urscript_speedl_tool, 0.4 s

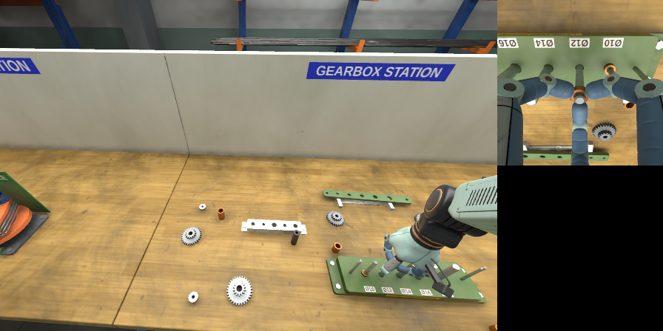R 385 549 211, 0 100 -1, -84 0 55, 15, tips 0 -16 132, 13 8 132, -14 8 131. Base. Camera 646, 0 66 75, 100 0 0

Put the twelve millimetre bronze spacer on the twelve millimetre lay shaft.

speedl(in_tool([-0.004, 0.000, 0.130, 0.00, 0.00, 0.00]), a=5)
rq_move(254)
set_thumb([0.000, 0.000, 0.000])
set_index([0.000, 0.000, 0.000])
set_middle([0.000, 0.000, 0.000])
set_base([0.000, 0.000, 0.000])
